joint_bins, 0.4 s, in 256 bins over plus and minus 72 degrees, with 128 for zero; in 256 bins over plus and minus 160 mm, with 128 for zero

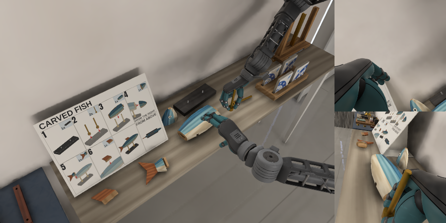R joints -5 57 -44 115 3 -34 79, 378 -202 855, 2 35 -94, 100 -4 1, 16, tips 15 32 124, 24 62 125, 6 64 125, -10 42 57. L joints 4 13 -19 92 89 -42 -78, 521 10 981, 36 -61 -71, -34 62 -71, 96, tips 15 12 123, 21 -106 124, 4 -106 125, -13 -107 122. Torso joints 504. Base. Camera 761 550 1716, -9 -66 -75, -99 12 0

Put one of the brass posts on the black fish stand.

137 127 132 126 138 119 127 3 128 128 128 128 128 128 128 128 128 128 129 128 128 128 128 128 128 128 128 255 128 128 128 128 128 128 128 128 128 128 128 128 128 128 128 128
